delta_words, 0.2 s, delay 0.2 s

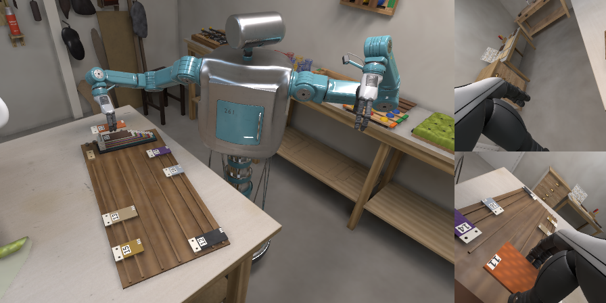R -479 771 1214, 0 100 -1, 48 -1 -88, 52, tips 16 10 124, 21 77 125, 4 77 126. L 447 487 884, 0 100 0, 23 0 97, 96, tips 15 12 123, 21 -106 124, 4 -106 125. Base. Camera 937, 3 59 81, 100 -5 0

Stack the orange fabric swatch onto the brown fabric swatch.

R left 12 down 3 away 62 tipaway 0 close 15t502528495i499482497m500489497 L right 0
